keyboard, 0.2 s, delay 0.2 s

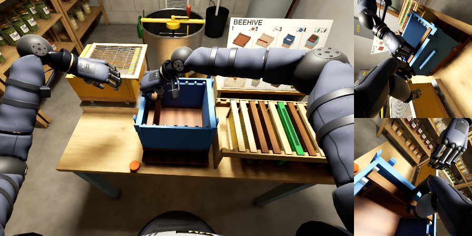R -93 478 443, -3 98 19, -100 -4 7, 11, tips 16 28 125, 17 63 126, 7 45 63, -10 43 56, -22 41 51. L -250 425 449, 1 91 41, -100 0 4, 36, tips 15 -21 125, 21 -72 126, 4 -73 126, -12 -73 122, -27 -75 109. Base. Camera 701, 0 81 59, 100 0 0

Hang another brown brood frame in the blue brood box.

R> d12 r15 s2 z3 thumb -1 1 0 index -1 0 -1 middle 0 -2 5 ring 0 -1 3 little 0 -1 4
